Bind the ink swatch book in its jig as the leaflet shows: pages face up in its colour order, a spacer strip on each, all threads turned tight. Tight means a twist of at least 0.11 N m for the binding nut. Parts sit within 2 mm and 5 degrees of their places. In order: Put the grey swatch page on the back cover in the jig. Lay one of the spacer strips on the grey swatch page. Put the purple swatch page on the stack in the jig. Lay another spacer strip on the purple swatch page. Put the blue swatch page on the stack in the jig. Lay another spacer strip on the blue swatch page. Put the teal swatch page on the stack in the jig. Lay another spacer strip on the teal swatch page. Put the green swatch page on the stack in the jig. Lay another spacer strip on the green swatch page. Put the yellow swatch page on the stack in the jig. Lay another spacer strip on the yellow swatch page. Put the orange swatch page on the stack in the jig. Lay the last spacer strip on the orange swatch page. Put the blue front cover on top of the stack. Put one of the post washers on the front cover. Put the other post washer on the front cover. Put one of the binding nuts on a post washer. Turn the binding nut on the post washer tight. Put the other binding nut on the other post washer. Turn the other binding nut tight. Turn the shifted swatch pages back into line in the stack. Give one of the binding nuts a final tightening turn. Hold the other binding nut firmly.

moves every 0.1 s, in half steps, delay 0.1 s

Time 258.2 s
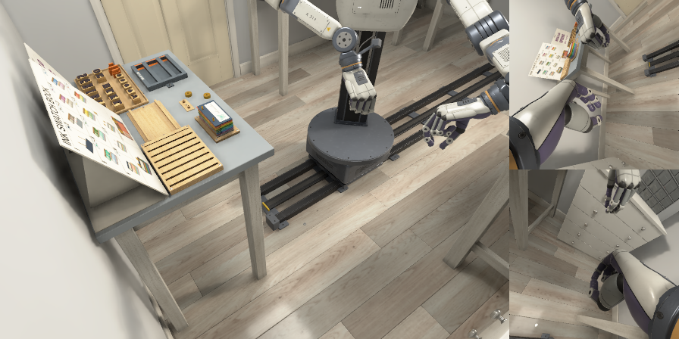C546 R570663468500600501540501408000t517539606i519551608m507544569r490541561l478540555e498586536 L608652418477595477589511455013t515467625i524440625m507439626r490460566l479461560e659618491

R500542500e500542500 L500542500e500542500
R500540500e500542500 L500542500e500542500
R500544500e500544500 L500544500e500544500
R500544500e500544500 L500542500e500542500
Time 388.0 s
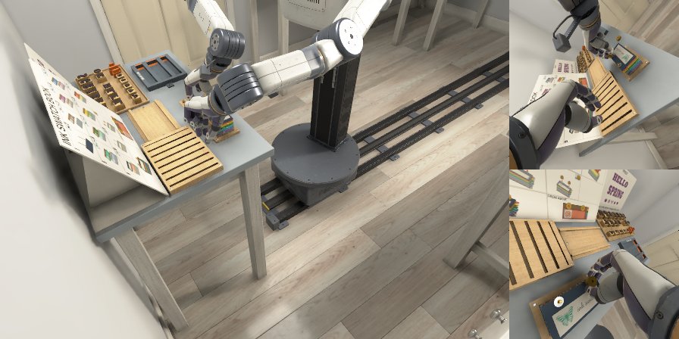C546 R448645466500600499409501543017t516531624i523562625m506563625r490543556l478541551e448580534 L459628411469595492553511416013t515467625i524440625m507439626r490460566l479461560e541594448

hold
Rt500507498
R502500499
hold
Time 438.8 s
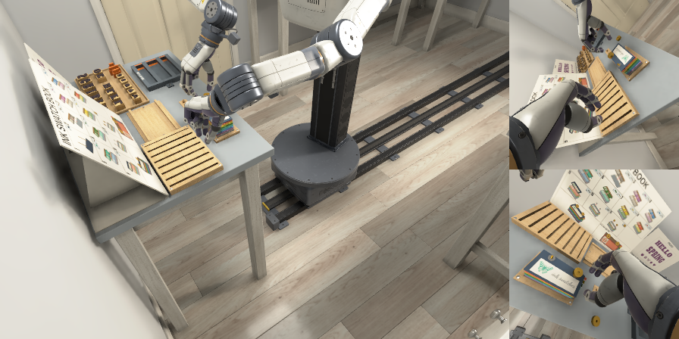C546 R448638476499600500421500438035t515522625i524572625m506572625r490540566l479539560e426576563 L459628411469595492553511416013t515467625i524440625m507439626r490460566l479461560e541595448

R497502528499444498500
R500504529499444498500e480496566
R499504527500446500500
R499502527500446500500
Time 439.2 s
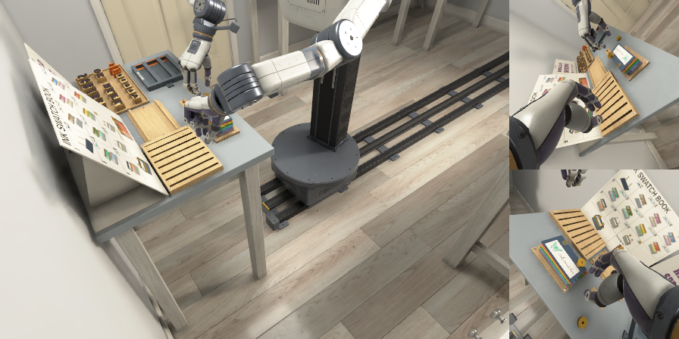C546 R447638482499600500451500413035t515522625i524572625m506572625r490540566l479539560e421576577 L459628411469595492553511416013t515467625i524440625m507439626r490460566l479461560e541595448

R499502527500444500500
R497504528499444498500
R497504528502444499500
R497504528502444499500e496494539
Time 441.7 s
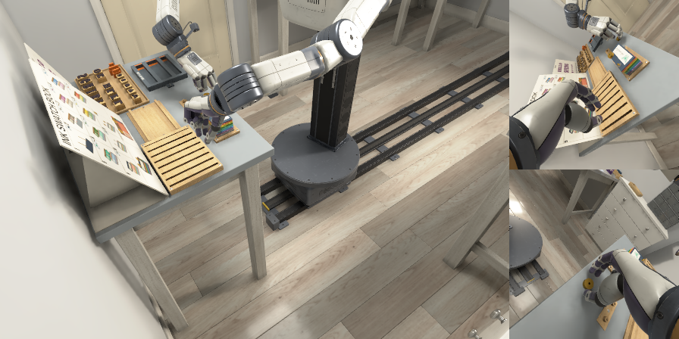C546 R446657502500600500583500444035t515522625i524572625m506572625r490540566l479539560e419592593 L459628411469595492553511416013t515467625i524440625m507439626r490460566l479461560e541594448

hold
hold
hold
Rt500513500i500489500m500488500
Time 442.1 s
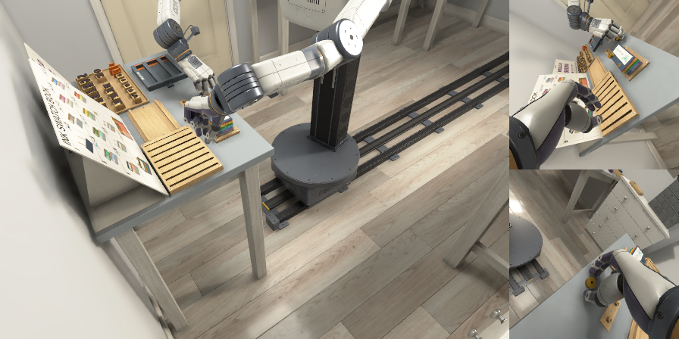C546 R446659502500600500583500444035t515521625i524572625m506572625r490540566l479539560e419593592 L459628411469595492553511416013t515467625i524440625m507439626r490460566l479461560e541594448

hold
Rt500509499i500492500m500492499
Rt500505498i500499499r500500499l500500499
Rt501510497i499498499m500496498r500500497l500500498
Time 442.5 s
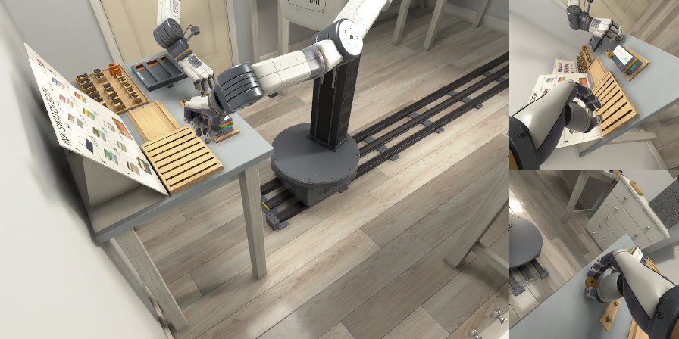C546 R446659503500600500583500444019t515529625i524562625m506563626r490540566l479539560e419593592 L459628411469595492553511416013t515467625i524440625m507439626r490460566l479461560e541594448

Rt501514496i499497499m500494498l501500497
Rt501512496i499496499m500494497r500500497
Rt500510497r500500497l501501497
Rt500507498m500494498r500500497
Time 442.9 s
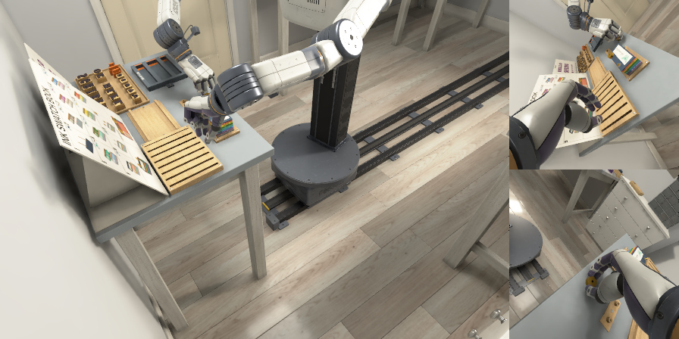C546 R446659503500600500583500444017t516531624i523563625m507564625r490540562l479539556e419593592 L459628411469595492553511416013t515467625i524440625m507439626r490460566l479461560e541594448

Ri500497499r500500497l500500498
Rt500508498r500500497l500500498
R500496500l500500498
R500488500
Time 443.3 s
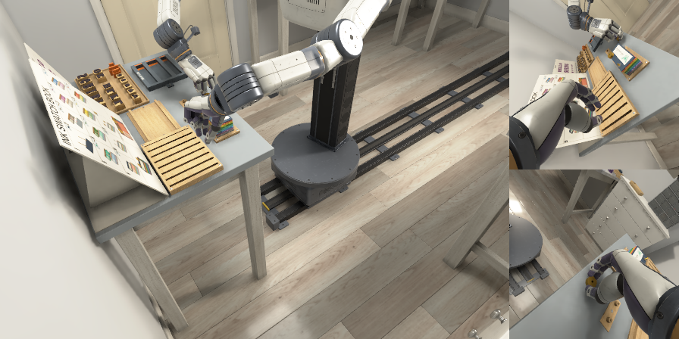C546 R446659503500600500583500444017t515531624i524562625m507564626r490540559l479540553e419593592 L459628411469595492553511416013t515467625i524440625m507439626r490460566l479461560e541594448

R500474500r500501498l500501498
R500460500e497476503
R499444498e496466502
R499426498r499501499l500501499
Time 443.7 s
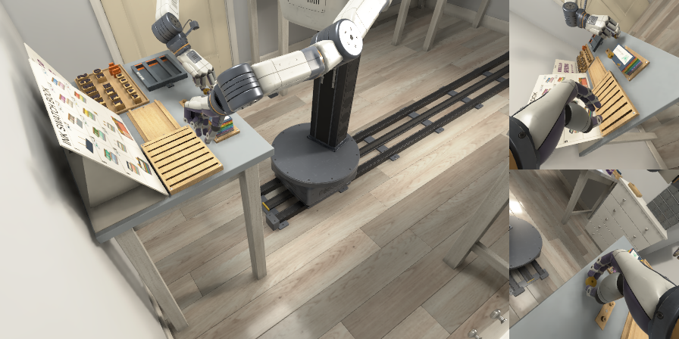C546 R446651502500600500583500444017t515531624i524562625m507564626r490541557l479541551e418589593 L459628411469595492553511416013t515467625i524440625m507439626r490460566l479461560e541595448

R503420488502496499500
R508420464500488500500
R514440434500480500500t500509498r500502499
R520470408501474502500
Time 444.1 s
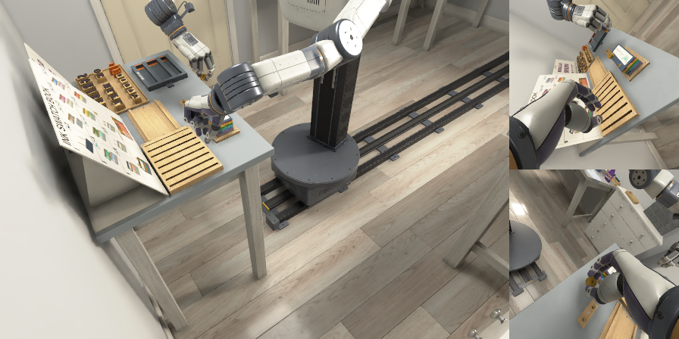C546 R448636496500600499587500450017t515531624i524562625m507564626r490542556l478542551e419584585 L459628411469595492553511416013t515467625i524440625m507439626r490460566l479461560e541595448

R524492393503470501500e533498364
R525500390500468500500e546500358
R525498390500468500500i499497499m499494497e561502363
R524500393500468500500t501511497i499496499m499493497e579506359
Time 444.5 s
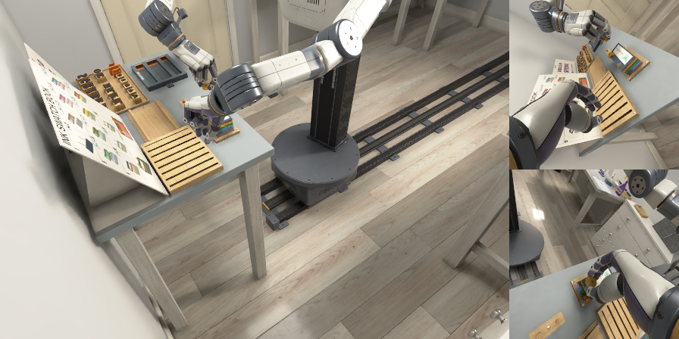C546 R452635477500600501595500468017t515531624i524562625m507564626r490543556l478542551e425583565 L459628411469595492553511416013t515467625i524440625m507439626r490460566l479461560e541594448

R522502402500472500500t501512497m499492497e588504374
R516504425498478501500m500493497
R512504444499484503500
R507504453499486503500t500510497
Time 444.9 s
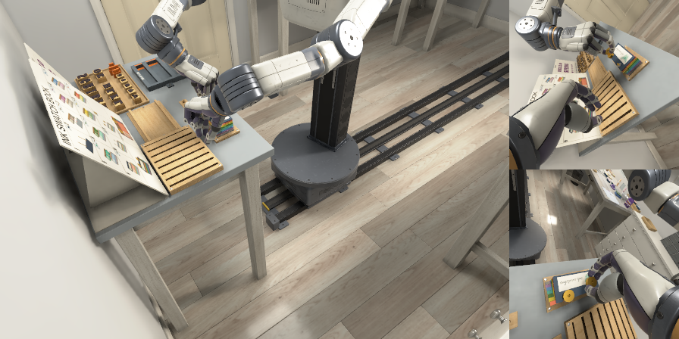C546 R457635457500600501599500487017t515531624i523562625m506563625r490543556l478542551e445585536 L459628411469595492553511416013t515467625i524440625m507439626r490460566l479461560e541595448

R508512459498488501500t500509498i500497499m500494498
R507528473500492500500
R503534488t500508498m500495498
Rt500509498
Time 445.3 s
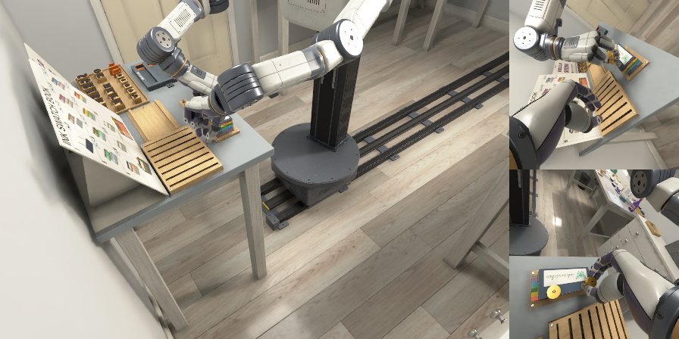C546 R458640451501600501600499493017t515531625i524562625m507563625r490543556l478542551e463587523 L459628411469595492553511416013t515467625i524440625m507439626r490460566l479461560e541595448

Ri499498500
R497500499
hold
Ri500497499
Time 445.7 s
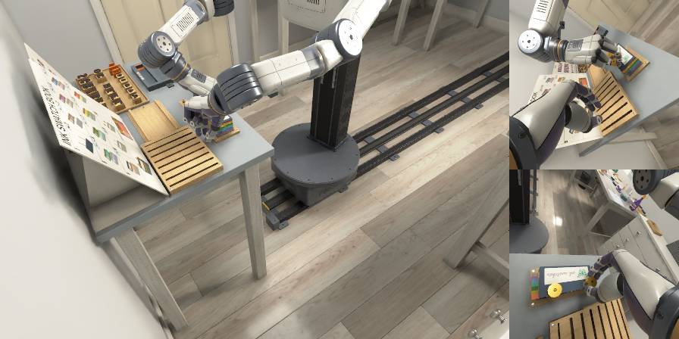C546 R458640451500600500600500493017t515531625i523562625m507564625r490543556l478542551e465587522 L459628411469595492553511416013t515467625i524440625m507439626r490460566l479461560e541595448

hold
hold
R499502503
R501504502503500501500
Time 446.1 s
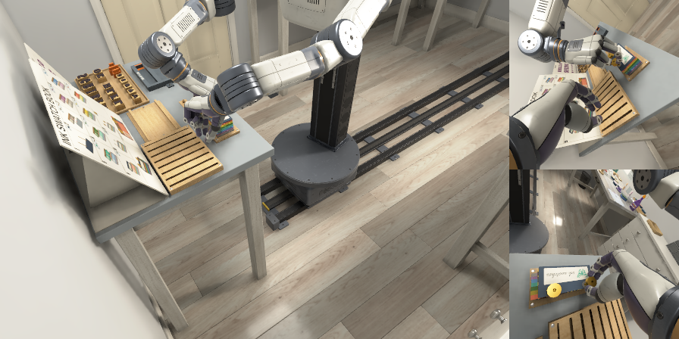C546 R458640452500600500600500493017t515531625i524562625m507564625r490543556l478542551e464587523 L459628411469595492553511416013t515467625i524440625m507439626r490460566l479461560e541595448

hold
hold
hold
hold
R497502499500508500500
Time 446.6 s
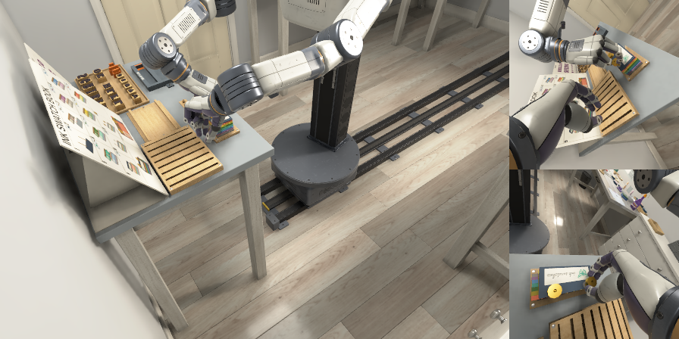C546 R458641452500600501600500493017t515531625i524562625m507564625r490543556l478542551e465587522 L459628411469595492553511416013t515467625i524440625m507439626r490460566l479461560e541595448

R498502501500518500500
R495502504497526499500
R496500502497528499500t501510497i499497499m499493498
R498500501497520499500t501512497i499496499
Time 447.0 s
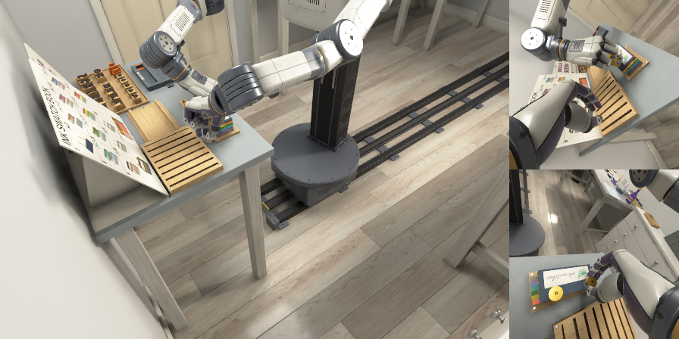C546 R457641452500600501598500480017t515531625i524562625m507564625r490543556l478542551e450588532 L459628411469595492553511416013t515467625i524440625m507439626r490460566l479461560e541595448

Rt501509497i499497499m499494498
hold
hold
R498504501497500499500t500508498i500497499
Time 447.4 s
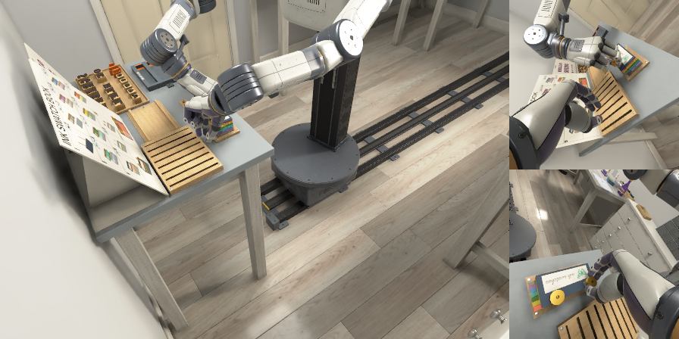C546 R458641452500600500597500474017t515531624i523562625m506563626r490543556l478542551e448588533 L459628411469595492553511416013t515467625i524440625m507439626r490460566l479461560e541595448

R501508502495500498500
R501510502
R500510500
hold
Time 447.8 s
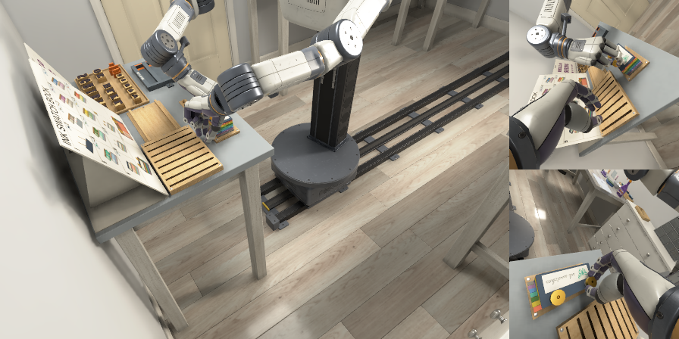C546 R458642452501600498597499474017t515531624i524562625m506563625r490543556l478542551e447590535 L459628411469595492553511416013t515467625i524440625m507439626r490460566l479461560e541595448

hold
hold
hold
R500504500 L528488480
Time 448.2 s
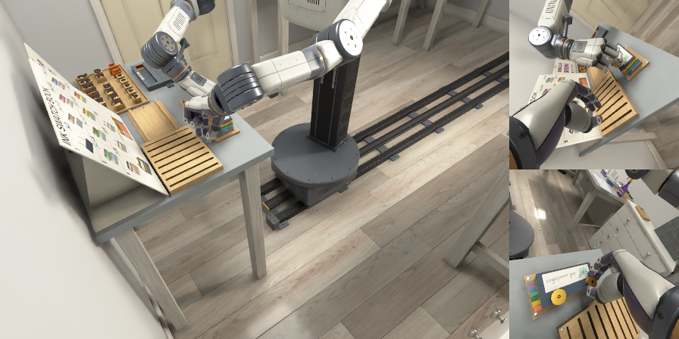C546 R457643452501600498597499474017t515531624i524562625m506563625r490543556l478542551e447590535 L459628411469595492553511416013t515467625i524440625m507439626r490460566l479461560e541595448

R500506500 L559474460
R502506499e500494500 L577466447
L576468450
L573468454
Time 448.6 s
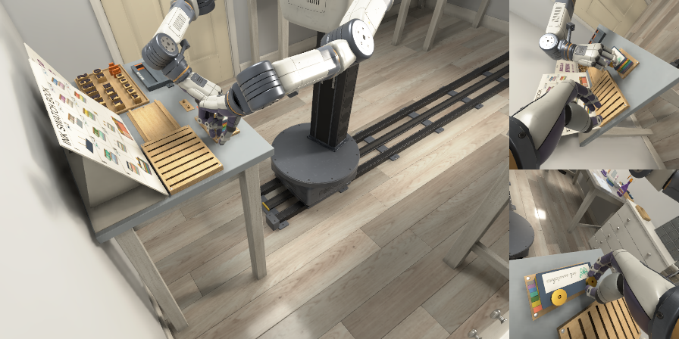C546 R458644452501600498597499474017t515531624i524562625m506563625r490543556l478542551e447589535 L473622402468595492553511416013t515467625i524440625m507439626r490460566l479461560e548592443

L568472456
L546480470
hold
L500500500
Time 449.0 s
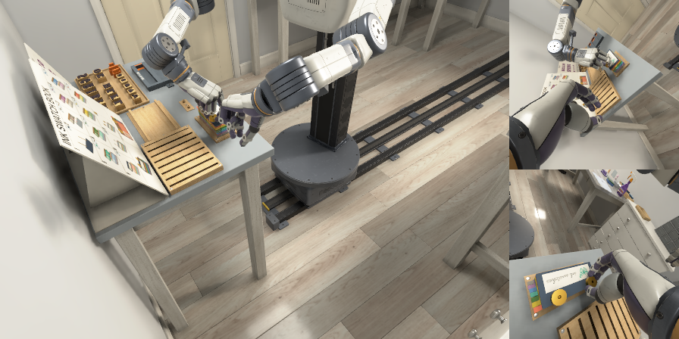C546 R458644452501600498597499474017t515531624i524562625m506563625r490543556l478542551e447589535 L482618396468595492553511416013t515467625i524440625m507439626r490460566l479461560e552589441

hold
hold
hold
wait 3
R498502501500534500500
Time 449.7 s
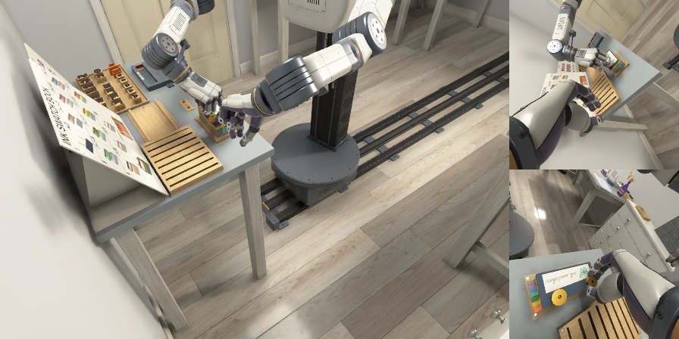C546 R458644452501600498597499474017t515531624i524562625m506563625r490543556l478542551e447589534 L482618396469595492553511416013t515467625i524440625m507439626r490460566l479461560e552589441

R500502500500570500500t499507498i499498500m501495498
R499502503500588500500e427478581
R501502502500590500500t500508498e445454567 Le500500500
R500502500500588500500t501509498i500497499m499492497
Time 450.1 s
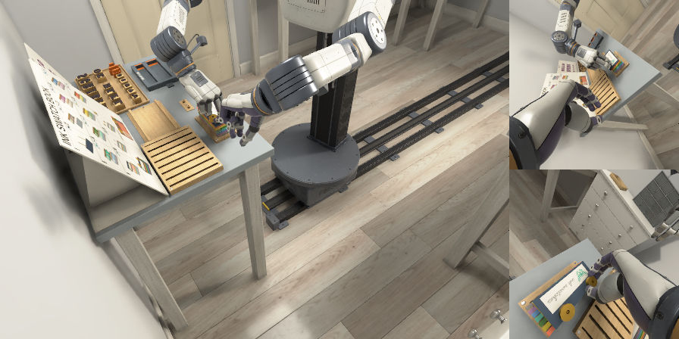C546 R458644452499600499569500428017t514531624i523562625m507564626r490543556l478542551e434585548 L482618396469595492553511416013t515467625i524440625m507439626r490460566l479461560e552589441

R500504500500580500500e484426527
R500504500499570498500m499493497
R500502500499564498500
R500502500500562500500
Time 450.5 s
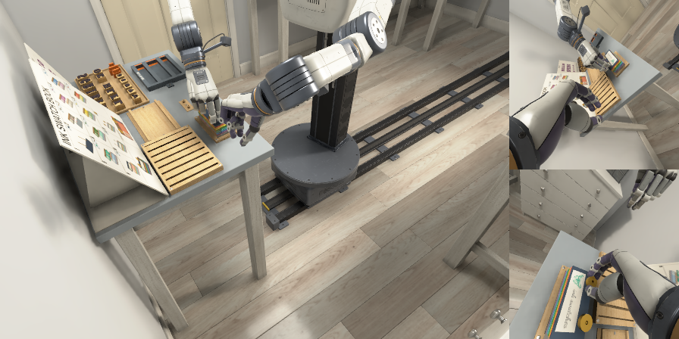C546 R458644452499600499524499403017t514531624i524562625m506564625r490543556l478542551e433570551 L482618396469595492553511416013t515467625i524440625m507439626r490460566l479461560e552589441

R498502501500560500500e532430479
R500504500500560500500e524464480
R500504500502562499500e509502487
R498504501502566499500e502528486
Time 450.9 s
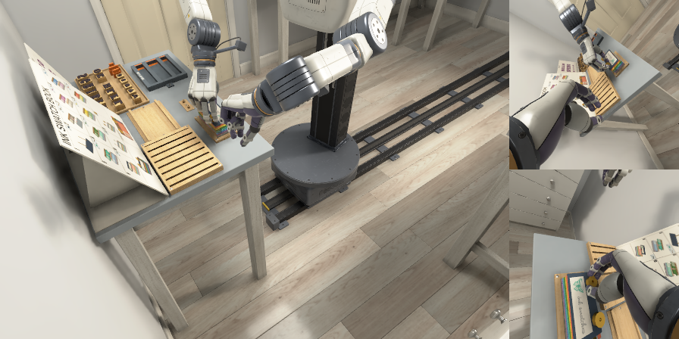C546 R458644452499600500483499401017t514532624i524562625m506564625r490543556l478542551e438561547 L482618396469595492553511416013t515467625i524440625m507439626r490460566l479461560e552589441

R500504500500584500500e514532472
R500502500500604500500
R499502498500616500500e560508433
R499502498500620500500
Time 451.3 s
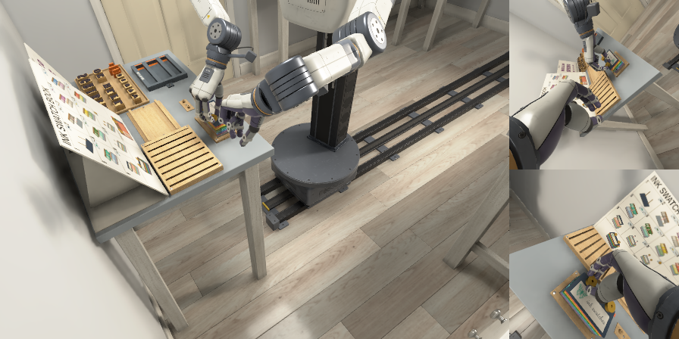C546 R458644451499600500426499433017t515532624i524562625m506564625r490543556l478542551e444565539 L482618396469595492553511416013t515467625i524440625m507439626r490460566l479461560e552589441

R499502498500620500500e563560432
R500502500499618498500e556602439
R498502501499616498500e567614443 Le500500500
R499502503502610499500
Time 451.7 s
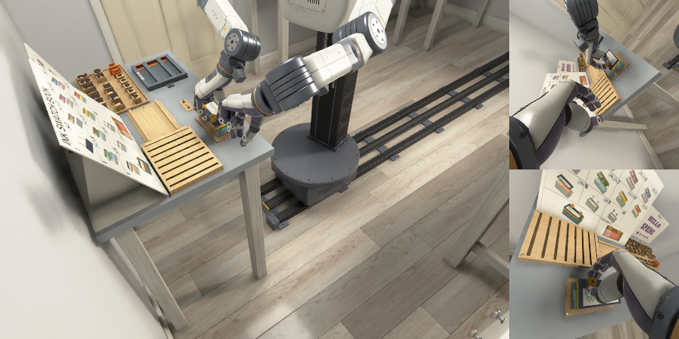C546 R458644451500600499400500509017t514531624i524562625m506564625r490543556l478542551e457581527 L482618396469595492553511416013t515467625i524440625m507439626r490460566l479461560e552589441

R502504504502574499500
hold
R500502504500506500500
hold
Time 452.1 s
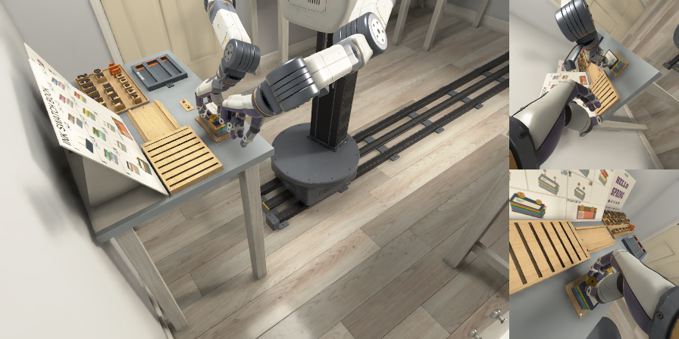C546 R458644451500600500409500541017t515531625i524562625m506563625r490543556l478542551e466586522 L482618396469595492553511416013t515467625i524440625m507439626r490460566l479461560e552589441

L500500500
Rt500510497i499497499m500495499
R500500500500500500500
hold
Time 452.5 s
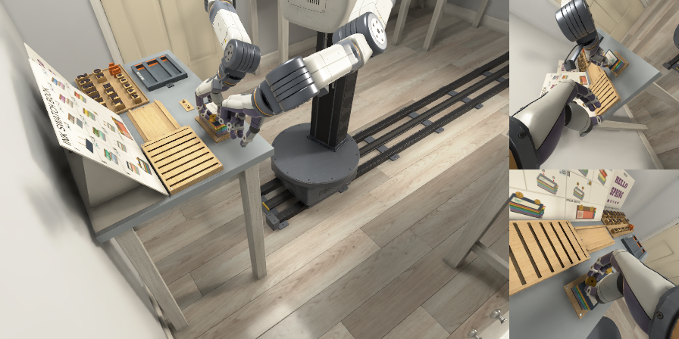C546 R458644451499600500409499542017t516530624i524562625m506563625r490543556l478542551e466586522 L482618396469595492553511416013t515467625i524440625m507439626r490460566l479461560e552589441

hold
hold
R500500500500500500500
hold
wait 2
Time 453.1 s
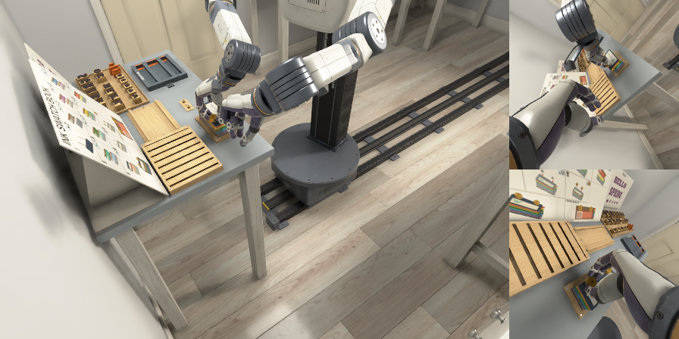C546 R458644451499600500409499542018t515530624i524562625m506563625r490543556l478542551e466586521 L482618396469595492553511416013t515467625i524440625m507439626r490460566l479461560e552589441

hold
Rt500505499i500498500m500497499
Rt500499500i500499500m500499500
Rt500498500i500502500m500502500
Rt500496500i500505500m500504500
Rm500504500
Rm500503500
Rr500499502l500499501
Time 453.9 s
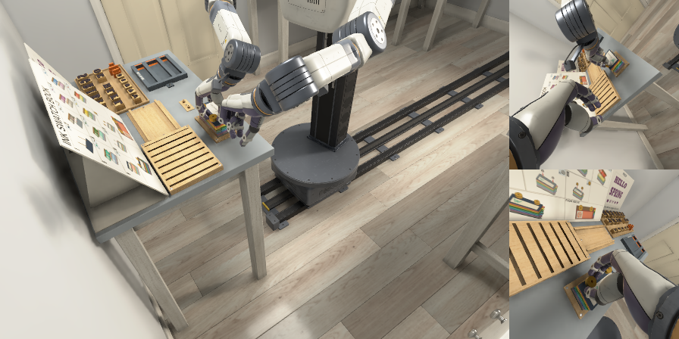C546 R458644451499600500409499542026t515526625i524567625m506567626r490543556l478542551e466586521 L482618396469595492553511416013t515467625i524440625m507439626r490460566l479461560e552589441

Rt500499500i500501500r500498506l500498505
R500500500501478497500r500498504l500499504
R500502500501440497500r500498506l501499506
R499504503499410498500r500499505e409508557
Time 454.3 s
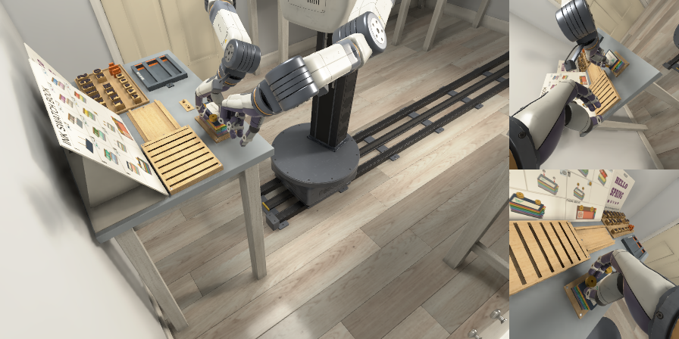C546 R458644451500600500405500533027t515525624i524568625m506568626r490541560l478540555e461585524 L482618396469595492553511416013t515467625i524440625m507439626r490460566l479461560e552589441

R499502503500392500500l501499504e402516571
R499502503500386500500r500500502l500500502
R500498500500384500500r500500501l500500501
R501500502499384498500r500500501e425492580
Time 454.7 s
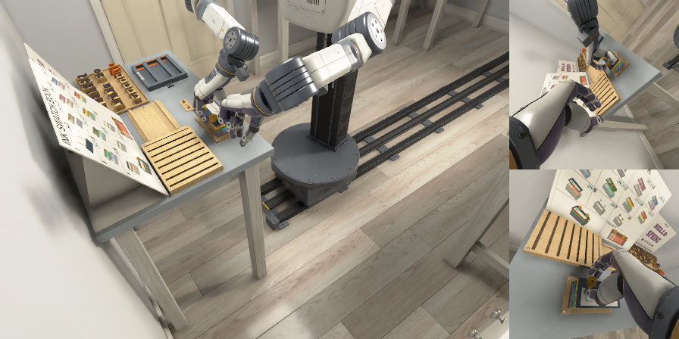C546 R458645452499600501409500459028t515525624i524568625m506568626r490540565l479539559e443587538 L482618396469595492553511416013t515467625i524440625m507439626r490460566l479461560e552589441

R501500502499382498500
R498500501499384498500
R498500501499396498500e463500554
R497500499499408498500e478484534
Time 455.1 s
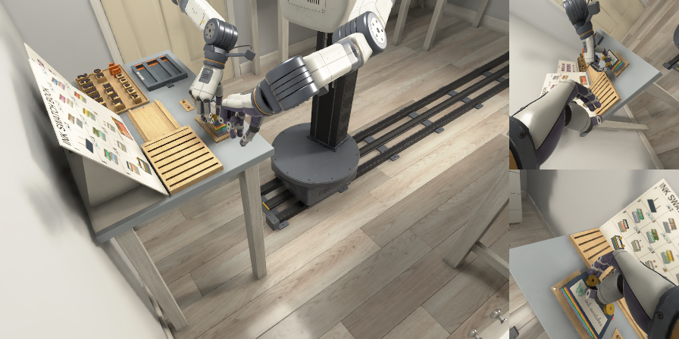C546 R458645452499600501468501405028t515525624i524568625m506568626r490540566l479539559e432586552 L482618396469595492553511416013t515467625i524440625m507439626r490460566l479461560e552589441

R499500498499416498500e489476518
R497498497499422498500
R497502499499424498500
R497500497499422498500
